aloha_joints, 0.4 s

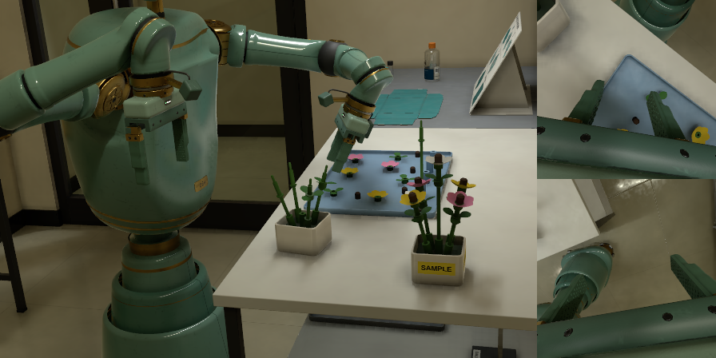R joints 162 87 -129 116 158 -142 85, 361 -441 1083, 0 0 -100, 0 -100 0, 110. L joints 87 29 -81 89 144 -119 -48, 452 101 920, -40 -15 -90, -50 87 7, 58. Torso joints 284. Base. Camera 1047 -1427 1457, -42 84 -33, 90 42 -8
[1.510, 0.498, -1.412, 1.551, 2.505, -2.072, -0.838, 0.52, 2.820, 1.518, -2.243, 2.027, 2.764, -2.470, 1.491, 1.00, 0.284, 0.000, 0.000, 0.000]

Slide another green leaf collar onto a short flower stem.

[1.445, 0.562, -1.393, 1.639, 2.448, -2.170, -1.063, 0.52, 2.820, 1.518, -2.243, 2.027, 2.764, -2.470, 1.491, 1.00, 0.284, 0.000, 0.000, 0.000]
